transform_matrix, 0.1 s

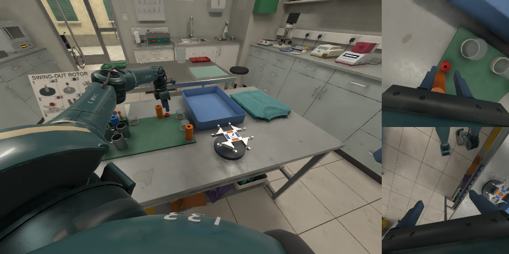R 370 -190 332, 0 0 -100, 0 100 0, 110. L 554 554 75, 8 -3 -100, -40 -92 0, 42. Base. Head 35 41. Camera 98 48 494, 62 43 -66, 57 -82 0
right matrix: -1.000 0.000 0.000 0.370 0.000 1.000 0.000 -0.190 0.000 0.000 -1.000 0.332; gripper: 0.110
left matrix: 0.912 -0.403 0.078 0.554 -0.402 -0.915 -0.030 0.554 0.084 -0.004 -0.996 0.075; gripper: 0.042
base: 0.000 0.000 0.000
head: 0.610 0.714

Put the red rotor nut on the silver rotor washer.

right matrix: -1.000 0.000 -0.001 0.370 0.000 1.000 0.000 -0.190 0.001 0.000 -1.000 0.332
left matrix: 0.911 -0.404 0.079 0.555 -0.403 -0.915 -0.031 0.553 0.084 -0.004 -0.996 0.053
head: 0.609 0.714
